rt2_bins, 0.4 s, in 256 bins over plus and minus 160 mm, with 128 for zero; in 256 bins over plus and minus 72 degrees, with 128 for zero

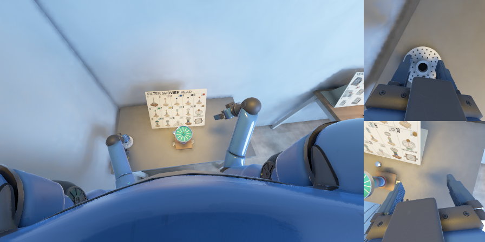R 458 -299 275, 41 15 -90, 34 -94 0, 94. L 466 372 38, 40 14 -91, 33 -94 0, 55. Base. Camera 95 -8 905, 48 -6 -88, -12 -99 0

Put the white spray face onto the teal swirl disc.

0 128 128 128 128 128 128 0 127 127 120 128 128 128 188 128 128 128
